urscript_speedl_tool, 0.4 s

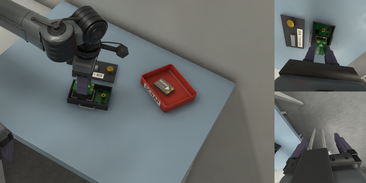R -193 827 466, 0 100 0, -65 0 -76, 94. L -18 925 796, 0 100 0, -14 0 -99, 33. Base. Camera 975, 10 76 64, 99 -13 0

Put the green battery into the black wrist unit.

speedl(in_tool([0.000, 0.000, 0.000, 0.00, 0.00, 0.00]), a=5) # right
rq_move(0) # right
speedl(in_tool([-0.001, -0.002, 0.007, -0.01, 0.00, -0.02]), a=5) # left
rq_move(253) # left
set_base([0.000, 0.000, 0.000])
